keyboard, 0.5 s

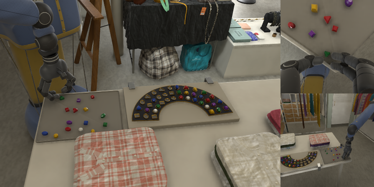R -331 716 793, 0 100 0, -74 0 -67, 19, tips 0 -22 158, 15 20 160, -15 20 160. Base. Camera 725, 2 66 75, 100 -3 0

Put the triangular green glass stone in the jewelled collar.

> f18 s2 x1
